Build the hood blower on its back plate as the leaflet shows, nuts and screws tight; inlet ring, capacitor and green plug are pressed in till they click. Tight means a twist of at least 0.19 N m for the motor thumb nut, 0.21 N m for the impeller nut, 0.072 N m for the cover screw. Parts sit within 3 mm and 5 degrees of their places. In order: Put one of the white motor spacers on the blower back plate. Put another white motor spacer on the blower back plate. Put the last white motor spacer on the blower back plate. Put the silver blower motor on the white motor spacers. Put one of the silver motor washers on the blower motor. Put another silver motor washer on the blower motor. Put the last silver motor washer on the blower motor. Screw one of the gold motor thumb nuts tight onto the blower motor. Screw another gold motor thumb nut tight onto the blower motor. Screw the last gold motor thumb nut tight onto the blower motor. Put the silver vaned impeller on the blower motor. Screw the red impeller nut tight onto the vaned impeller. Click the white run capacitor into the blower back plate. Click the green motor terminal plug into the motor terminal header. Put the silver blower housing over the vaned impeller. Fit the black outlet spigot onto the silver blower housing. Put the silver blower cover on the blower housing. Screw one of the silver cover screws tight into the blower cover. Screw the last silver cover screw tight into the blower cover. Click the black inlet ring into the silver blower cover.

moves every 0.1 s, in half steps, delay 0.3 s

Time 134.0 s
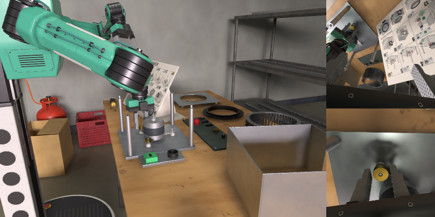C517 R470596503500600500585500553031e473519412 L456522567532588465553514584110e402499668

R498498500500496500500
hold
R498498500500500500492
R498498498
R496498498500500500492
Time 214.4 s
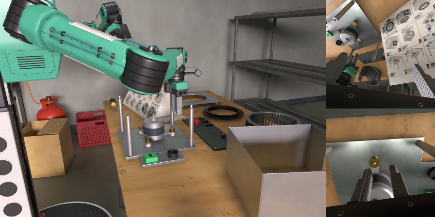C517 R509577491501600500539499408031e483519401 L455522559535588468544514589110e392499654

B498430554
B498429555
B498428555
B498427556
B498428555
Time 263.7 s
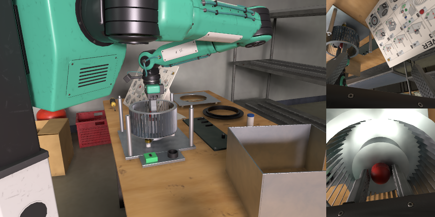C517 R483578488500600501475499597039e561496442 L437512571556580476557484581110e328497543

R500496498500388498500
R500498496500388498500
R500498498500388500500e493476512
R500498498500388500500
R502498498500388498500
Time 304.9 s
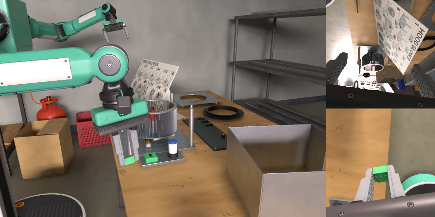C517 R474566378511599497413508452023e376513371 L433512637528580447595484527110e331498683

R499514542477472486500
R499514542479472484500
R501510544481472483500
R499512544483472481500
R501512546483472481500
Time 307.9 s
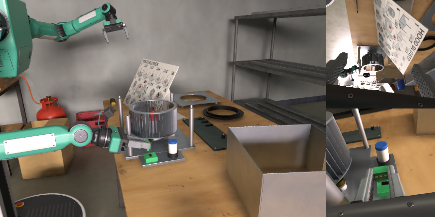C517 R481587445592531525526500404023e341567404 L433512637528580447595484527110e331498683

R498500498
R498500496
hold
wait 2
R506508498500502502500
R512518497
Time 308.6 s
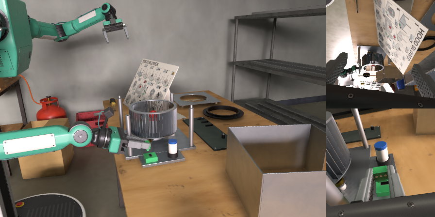C517 R481587444592531525526500404023e341566404 L433512637528580447595484527110e331498683

R512522497500502502500e513512515
R506518496500500502500e507512515
R502514498e503510514
R500510500e501508512
R498510500e501508514
R498514500e499510512
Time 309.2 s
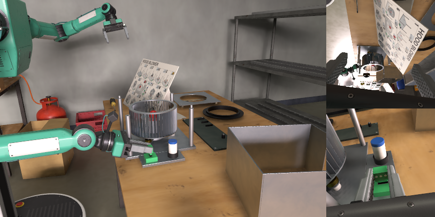C517 R483592444591533524525500403023e343568406 L433512637528580447595484527110e331498683

R500516498e501508512
R500520498e501508512
R500518498
hold
hold
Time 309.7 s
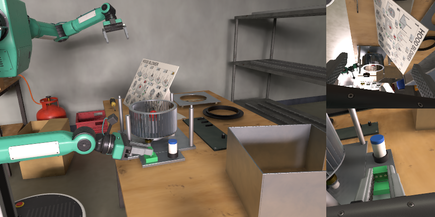C517 R483593444592531524526500403023e343570409 L432512637528580447595484527110e331498683

hold
R500506498
R500502498e501506510
hold
hold
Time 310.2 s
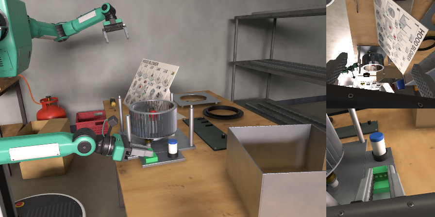C517 R483595444592531524525500403023e343571410 L432512637528580447595484527110e331498683

hold
R500502498500500500515
hold
hold
hold
hold
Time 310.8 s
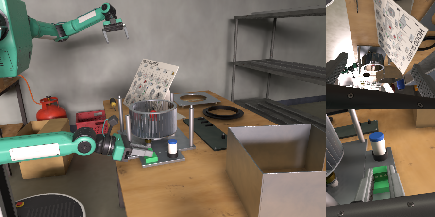C517 R483595444592532524526501403029e342571411 L432512637528580447595484527110e331498683

hold
R486492497
R474484494
R463470489
R459452489
R470430492
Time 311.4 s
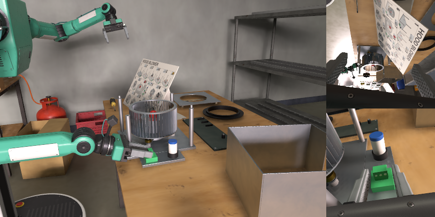C517 R482594444591532524526500403038e342571410 L433512637528580447595484527110e331498683

R488412497e499494490
R500402500e513494487
R500402500e521494487
R500410500e523494488
R498422500e523494488
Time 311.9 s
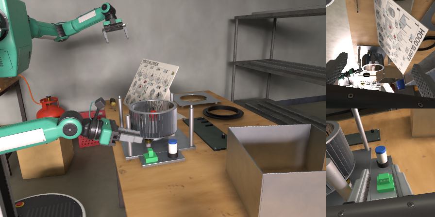C517 R475577442591532524525500403038e335568408 L432512637528580447595484527110e331498683

R498440500e521494489
R498458498e517496491
R498478498e510498497
Re506500500
hold
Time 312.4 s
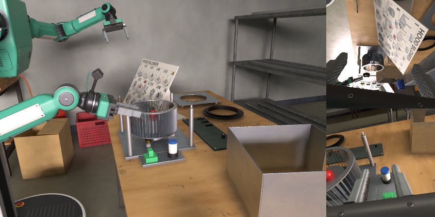C517 R475557442591533524525500403038e339567405 L433512637528580447595484527110e331498683

hold
B500497500
B501488500
B502475500
B503461500
B504450500
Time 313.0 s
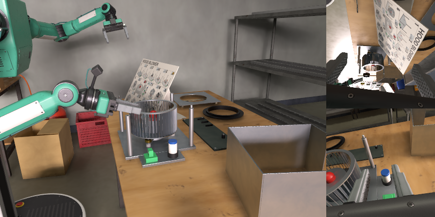C517 R475556442591532524526500403038e340567404 L433512637528580447595484527110e331498683

R501502492 B505442500
B505438500
B505437500
B505438500
B505442500
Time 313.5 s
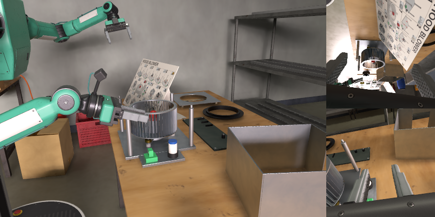C517 R483556421591532524525500403038e347566383 L440512616528580447595484527110e339498663

B505450500
B504460500
B502472500
B501486500
hold
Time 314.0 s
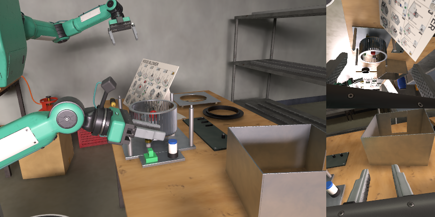C517 R493556392591532524526501403038e358567355 L451512587528580447595484527110e349498634

hold
hold
hold
hold
hold
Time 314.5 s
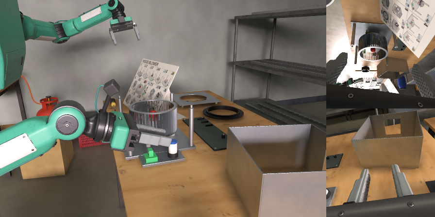C517 R496555386591532524526500403038e361567348 L453512581528580447595484527110e351498627

hold
hold
hold
hold
R512500503492490505494
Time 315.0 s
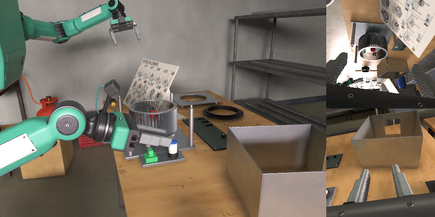C517 R496556385591532524526500403038e361567347 L453512580528580447595484527110e351498627

R526502508483482513500
R533504508479478517500
R533506508479476517500
R531504508477474516500
R531502510477476516500
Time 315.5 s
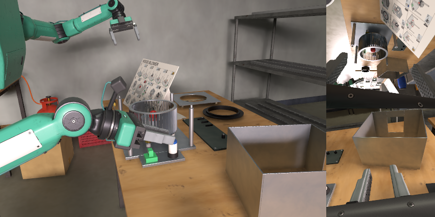C517 R498556387588538528532496405032e366562341 L453512581528580447595484527110e351498627

R531502508477476518500
R531502508479476519500
R532502506479476517500
R532502506479476517500
R532500506477476516500
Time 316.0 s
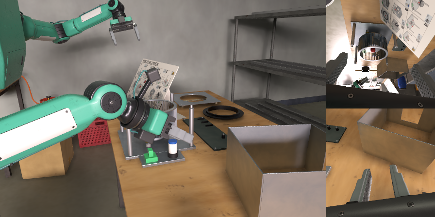C517 R508558390574557536553484417032e387544327 L453512581528580447595484527110e351498627

R530500506477476516500
R530502506479476517500
R530502506479476519500
R532502506479476519500
R532500506477476516500
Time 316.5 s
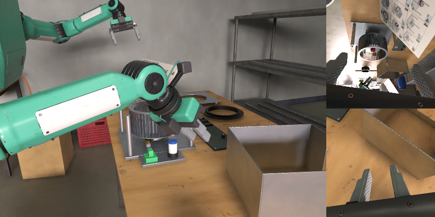C517 R517559392555575537573478435032e406532326 L453512580528580447595484527110e351498627

R532500504477476516500
R530500504479476517500
R530500504479476517500
R532500504477476516500
R532498504477476516500
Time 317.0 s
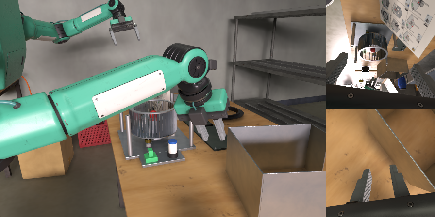C517 R526560393535589530588480457032e425531337 L453512580528580447595484527110e351498627

R532498504477476516500
R530498502479476517500
R532498502479476517500
R530498502479478515500
R528498502479480513500
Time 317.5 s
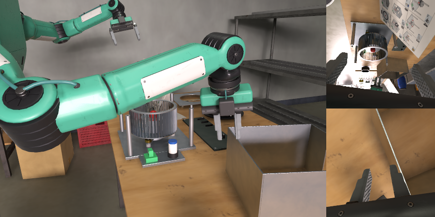C517 R535561395514598516598489482032e442526351 L453512581528580447595484527110e351498627

R516498499487488509500
R504496500
R496498498498500500500
hold
R498502498
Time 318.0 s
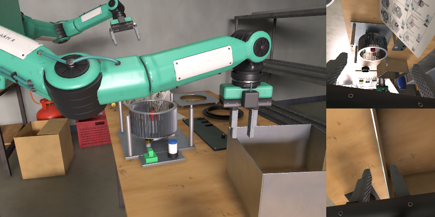C517 R543561396500600501600500502032e455519366 L453512581528580447595484527110e351498627

R502514498500500498500
R502532498
R500554498
R498572500
R498574500
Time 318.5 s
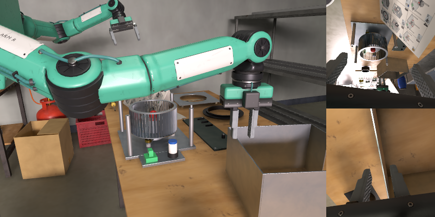C517 R543562395500600500600500502032e455519366 L453512581528580447595484527110e351498627

R498564500
R500548498
R498534498
R498516500
hold
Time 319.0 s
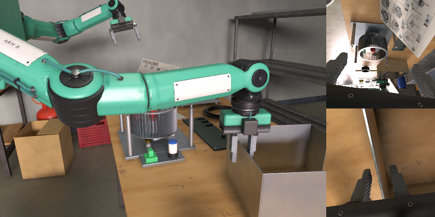C517 R543579395500600500600500502032e453524369 L453512581528580447595484527110e351498627

hold
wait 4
R496496500
hold
hold
hold
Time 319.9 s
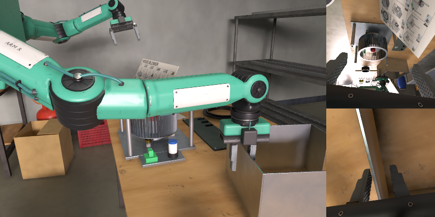C517 R544584395500600500600500502032e453526370 L453512581528580447595484527110e351498627

R498498498500500500468
hold
hold
hold
hold
hold
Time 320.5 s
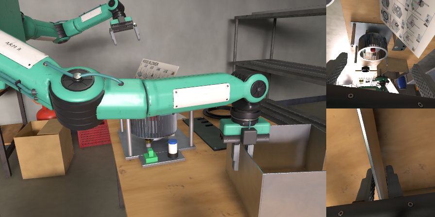C517 R543584395500600500600500502009e453526369 L453512581528580447595484527110e351498627

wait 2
R498482500
R496464502
R495440512500508498500
R494428526499518492500e502492496
R491428535499528488500e498500498
R487446543501532490500
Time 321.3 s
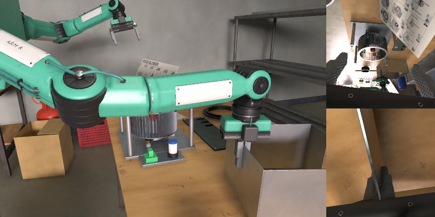C517 R543580395496600500600504501003e454525370 L454512580528580447595484527110e351498627

R487460547501534492500
R489466549500534494500
R489464547499534492500
R487464545499536492500
R485464545499536492500
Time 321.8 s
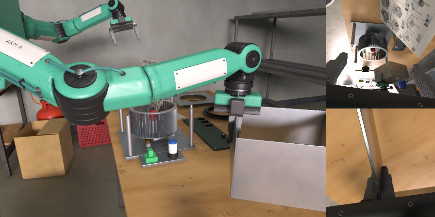C517 R540568406497600500596502471003e455524371 L453512580528580447595484527110e351497627

R485464545499534492500
R487464547496534494500
R487466547496534494500e511490517
R487466547494534494500e511484513
R487464543494534494500e513474509
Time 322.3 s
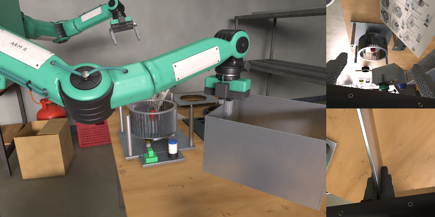C517 R536560418498600501580502440003e456525375 L453512580528580447595484527110e351498627

R485464543494534494500e514468505
R485464543494534494500e513470509
R485466543494534494500e515470513
R485466543494534496500e517462513
R487464543494534496500e517462517
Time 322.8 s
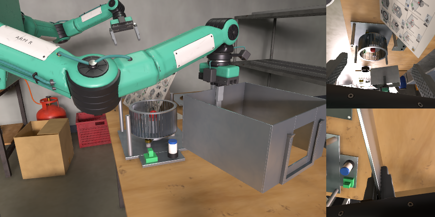C517 R533553431498600502554503416003e459521378 L453512581528580447595484527110e351498627

R485464543492534497500e517460521
R485464543492534497500e516464525
R485464543492534497500e516464527
R485466545492534497500e516464531
R485466543492534497500e516460531
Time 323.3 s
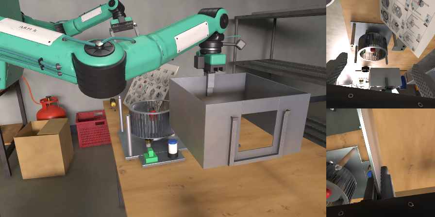C517 R529546443499600503522503402003e462513380 L453512581528580447595484527110e351498627

R485466543492534497500e514460531
R485464541492534499500e515464539
R483464543494534500500e515462539
R483466543494534500500e513464539
R483466543494534502500e513468545
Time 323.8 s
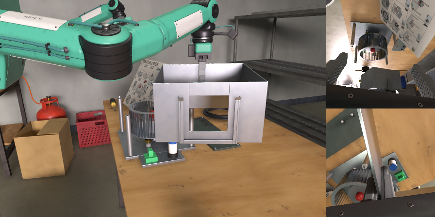C517 R526539456501600503487503401003e465505385 L453512581528580447595484527110e351498627

R483464543492534503500e511466549
R485464543492534501500e511460549
R485464543494534502500e509466549
R483466543494534502500e508464551
R481466543494534504500e507454549
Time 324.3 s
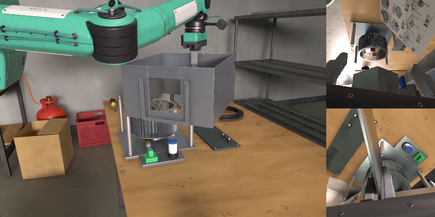C517 R523531468501600503453503412003e467498392 L453512581528580447595484527110e351498627

R483464541494534504500
R483464541496534504500
R483466543496534504500
R483466543496534506500
R481468543496534506500e498474558
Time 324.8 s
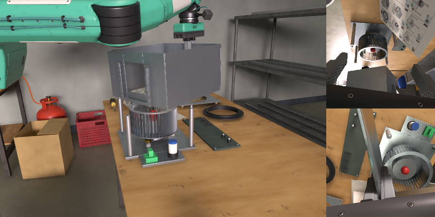C517 R519524481503600502425503434003e469490400 L453512581528580447595484527110e351498627

R481476541498534504500e498466550
R483500539498532504500e497480546
R485528535498530506500e497502546
R488558521497518508500
R494570506
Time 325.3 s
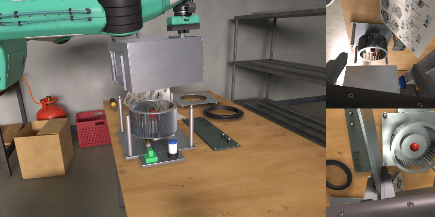C517 R516519493504600502407505463003e469484411 L453512581528580447595484527110e351498627

R494562494
R495540492
R494514494
R494500498
hold
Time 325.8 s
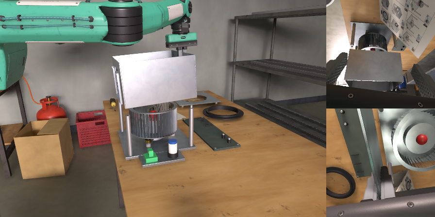C517 R515535498505600501404505474003e469490414 L453512581528580447595484527110e351498627

R494492498497500510500
hold
R494492496497500510500
hold
R494492496497500510500
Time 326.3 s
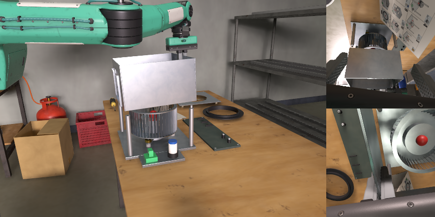C517 R514537498503600501404503473003e469492414 L453512581528580447595484527110e351498627

hold
hold
hold
hold
R495492492
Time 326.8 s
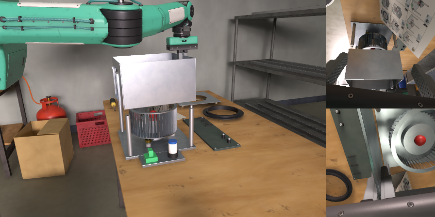C517 R514537498501600501404502473003e469492415 L453512581528580447595484527110e351498627

hold
R495492492
hold
R494492496
R494492498497500508500
R494496498
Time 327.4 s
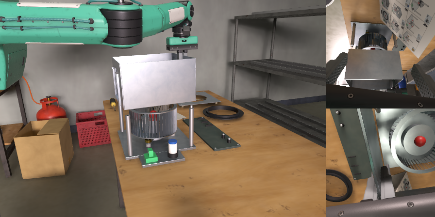C517 R514537497502600500404502474003e469492414 L453512581528580447595484527110e351498627

R496506500497502510500
R498516502
R498518502499502510500
R496514498
R494504496
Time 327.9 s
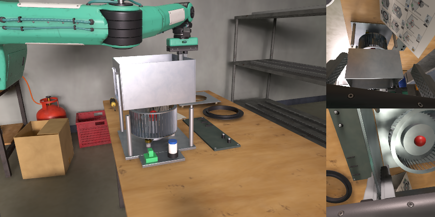C517 R514538498500600500403500474003e469492415 L453512581528580447595484527110e351498627

hold
hold
hold
R496492496497500508500
hold
R496496496
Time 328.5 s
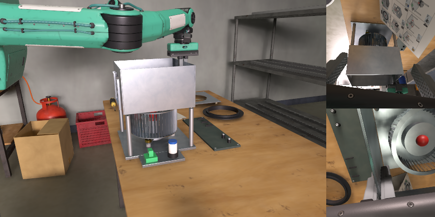C517 R514542498500600501403500475003e469495416 L453512581528580447595484527110e351498627

R496502496
R496504496
R494504496
R494504496
R494502498
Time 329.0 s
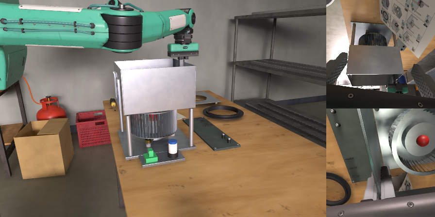C517 R515543498499600501403500475003e469495416 L453512581528580447595484527110e351498627

R494496496
hold
hold
hold
hold
R496508496
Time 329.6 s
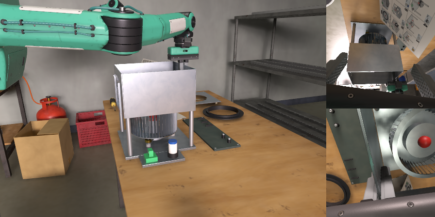C517 R515546498499600500403500475003e468496416 L453512581528580447595484527110e351498627

R496528496
R494548496500498506500
R494558496
R496566494497500508500
R496566494
R494566496
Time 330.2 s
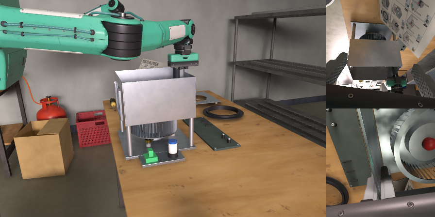C517 R515554498500600501404501474003e468500416 L453512581528580447595484527110e351498627

R494564496
R496556496
R494544496
R494530496
R494518496
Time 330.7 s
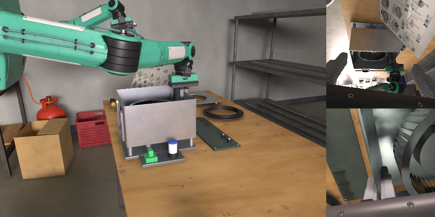C517 R515574498500600501403500474003e466509417 L453512581528580447595484527110e351498627

R496504496
hold
hold
hold
R496500496500500498517
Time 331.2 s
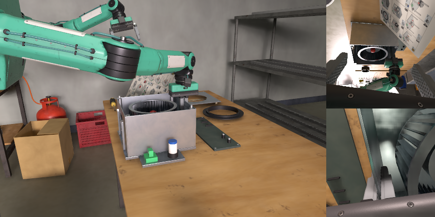C517 R515581498500600501403500474003e465513418 L453512581528580447595484527110e351498627

hold
hold
hold
hold
hold
hold
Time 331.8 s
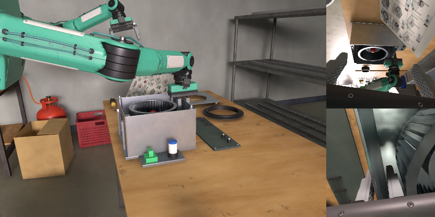C517 R515581498501600501403502474020e465513417 L453512581528580447595484527110e351498627

hold
hold
hold
R500498500
hold
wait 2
